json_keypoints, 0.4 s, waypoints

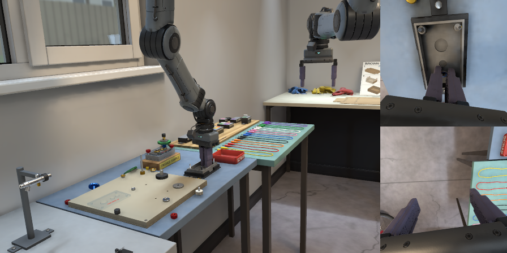R 508 -95 1100, 0 0 -100, 0 100 0, 94. L 330 280 824, 0 1 -100, 38 92 1, 12. Base. Camera -828 -188 1239, 89 40 -21, 40 -91 -6
{"right": {"points": [507.7, -95.4, 1219.6, 507.7, -152.4, 1099.6, 507.7, -38.4, 1099.6]}, "left": {"points": [329.8, 279.0, 943.7, 335.9, 294.4, 823.8, 323.7, 265.1, 823.6]}, "base": [0.0, 0.0, 0.000]}

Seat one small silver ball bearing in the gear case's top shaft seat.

{"right": {"points": [507.6, -95.4, 1219.5, 507.6, -152.4, 1099.5, 507.6, -38.4, 1099.5]}, "left": {"points": [330.1, 279.0, 943.3, 339.1, 301.5, 823.4, 321.1, 258.0, 823.1]}, "base": [0.0, -0.1, 0.000]}
